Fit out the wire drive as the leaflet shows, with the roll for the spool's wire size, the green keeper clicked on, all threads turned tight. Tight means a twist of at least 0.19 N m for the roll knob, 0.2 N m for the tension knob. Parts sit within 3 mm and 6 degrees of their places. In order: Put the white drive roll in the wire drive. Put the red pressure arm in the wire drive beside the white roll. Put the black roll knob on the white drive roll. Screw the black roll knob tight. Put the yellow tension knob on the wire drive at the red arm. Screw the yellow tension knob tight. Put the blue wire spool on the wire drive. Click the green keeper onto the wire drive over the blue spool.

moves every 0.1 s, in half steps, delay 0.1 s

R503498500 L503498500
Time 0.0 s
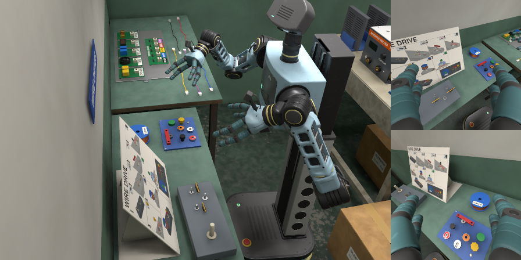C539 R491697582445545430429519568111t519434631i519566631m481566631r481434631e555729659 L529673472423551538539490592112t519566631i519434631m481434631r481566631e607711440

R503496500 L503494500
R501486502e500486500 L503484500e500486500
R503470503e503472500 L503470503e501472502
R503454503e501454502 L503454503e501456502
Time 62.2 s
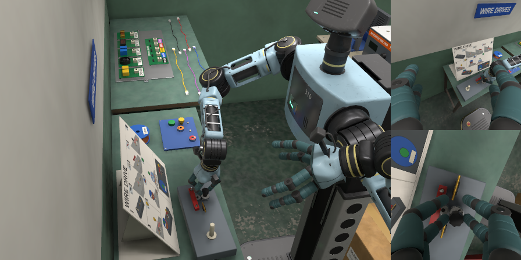C539 R512743474488597522588500548020t519482631i519518631m481519632r481481632e523677538 L546638386420551530530490595112t519566631i519434631m481434631r481566631e627676363

R517500505500624500500m500495499
R520500502500642500500r500504499
R520500499500650500500m500494498
R519500495500654500500
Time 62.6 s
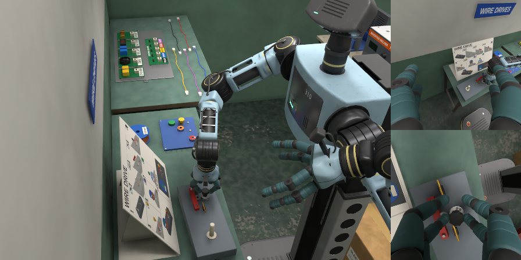C539 R515743475504597524599500483018t519483631i519517631m481519632r481481632e525682537 L546638386420551530530490595112t519566631i519434631m481434631r481566631e627676363

R518500491500654500500m500493498
R516500487500654500500r500505498
R512500486500654500500m500493497
R507500484500656500500r500506498e529534530
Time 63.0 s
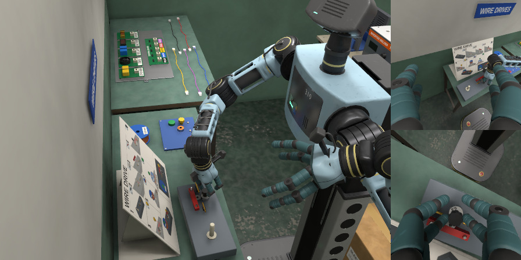C539 R518743473519597515561500421018t519483631i519517631m481518632r481481632e530688538 L546638386420551530530490595112t519566631i519434631m481434631r481566631e627676363

R503500485500656500500r500507498
R500500484497656500500
R496498485497654500500m500493497r500508497
R493498488497654500500
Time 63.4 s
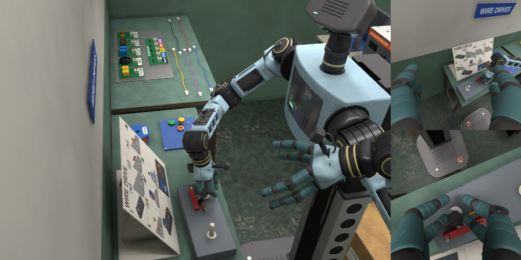C539 R518743469523597493470500405018t519483631i519517631m481518631r481481632e535694543 L546638386420551530530490595112t519566631i519434631m481434631r481566631e627676363

R490498488497654500500r500508497
R487498490498656501500
R485498494500656500500r500509498
R483498498498656501500m500492498
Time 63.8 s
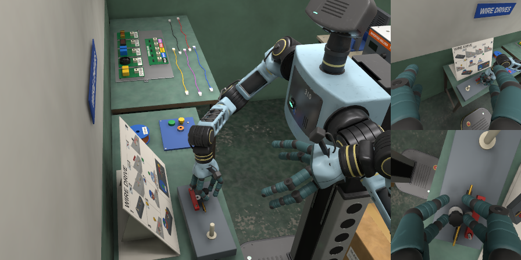C539 R516743467510597478408500460018t519483631i519517631m481519631r481481631e543700547 L546638387420551530530490595112t519566631i519434631m481434631r481566631e627676363

R483498501498654501500m500491498
R484498505498654501500r500509497
R483498508498654501500m500490497
R486498511498656501500
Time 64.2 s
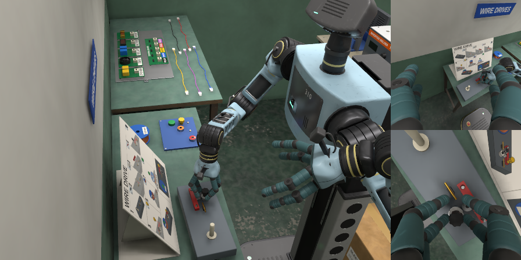C539 R513743467490597478410500543018t519483631i519517631m481519632r481482631e552707546 L546638387420551530530490595112t519566631i519434631m481434631r481566631e627676363

R488498514500656503500r500509497e552526440
R494498518500656503500m500489497e550520431
R497498518501654502500e545514425
R499498518501642502500m500489496r500510497e555510412
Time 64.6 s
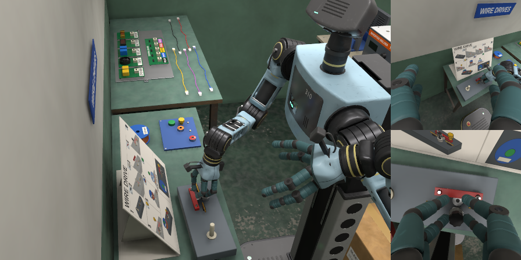C539 R510743470477597493473501596018t519483631i519517631m481519632r481482631e560711538 L546638386420551530530490595112t519566631i519434631m481434631r481566631e627676362

R503498516501622502500m500488496e567506402
R503498510501584502500e557502421
hold
R503498503
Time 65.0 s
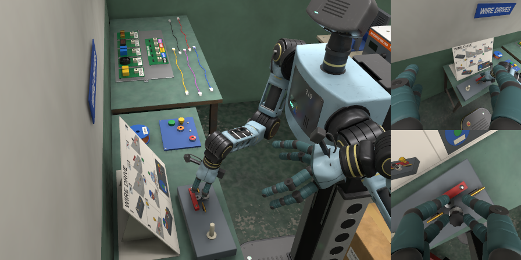C539 R510744472477597508535500594018t519483631i519517631m481519632r481482631e570713524 L546638386420551530530490595112t519566631i519434631m481434631r481566631e627676363

Rm500487495
Rr500510496
Rm500486495
Rt500494500i500506500m500492496r500504497
Rt500492500i500509500m500496496r500500497
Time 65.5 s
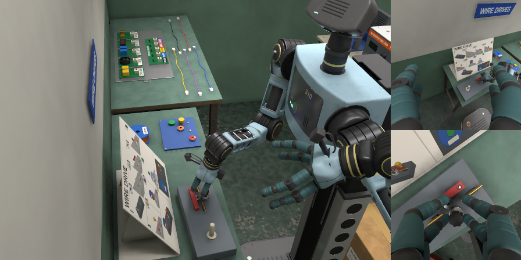C539 R511744472477597510539500592018t519483631i519517631m481519631r481482631e572713522 L546638387420551530530490595112t519566631i519434631m481434631r481566631e627676362

Rm500497497r500499498
Rm500498497r500499498
Rm500499498r500498499
Rm500500499r500496501
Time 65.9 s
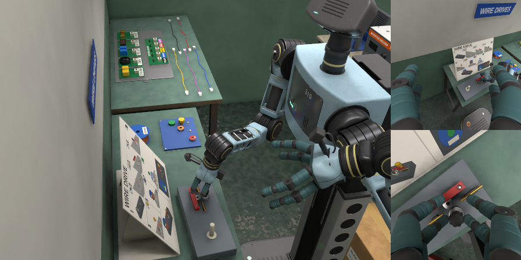C539 R510744472477597510539500592034t519475631i519525632m481520629r481480629e572713522 L546638386420551530530490595112t519566631i519434631m481434631r481566631e627676363

Rm500501500r500495502
Rm500501500
R501498502500496500500m500502501
R502498499500472500500m500502501r500498501
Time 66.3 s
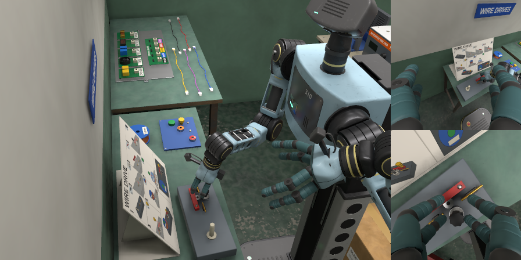C539 R511743472477597510539500592034t519475631i519526631m481522629r481476630e572713522 L546638386420551530530490595112t519566631i519434631m481434631r481566631e627676363

R499498496500442500500m500503502
R500500490500406500500m500503501
R501500489500378500500m500502501e467502568
R504500486500360500500e456496576
